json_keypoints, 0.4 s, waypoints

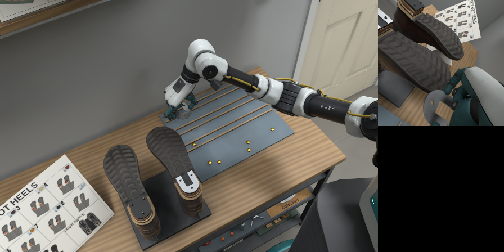R 510 -436 1071, -3 -5 -100, 86 50 -5, 32, tips 15 15 110, 16 77 110, 6 45 63, -10 43 57, -22 42 52. Base. Camera 442 268 1956, 4 -59 -81, -100 3 -7
{"arm": {"points": [514.0, -430.0, 1191.0, 487.9, -449.0, 1072.5, 532.5, -423.2, 1069.8], "thumb": [15.4, 14.8, 110.3], "index": [15.6, 77.5, 109.7], "middle": [6.3, 45.3, 63.4], "ring": [-10.2, 42.9, 56.8], "little": [-21.6, 41.5, 51.6]}, "base": [0.0, 0.0, 0.000]}

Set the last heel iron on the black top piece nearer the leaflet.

{"arm": {"points": [587.7, -281.6, 1225.0, 565.1, -300.1, 1107.2, 597.4, -283.8, 1104.1], "thumb": [16.3, 27.9, 107.2], "index": [17.3, 66.3, 107.0], "middle": [6.3, 45.3, 63.3], "ring": [-10.6, 42.6, 57.2], "little": [-21.3, 41.5, 51.6]}, "base": [0.1, 0.1, 0.000]}
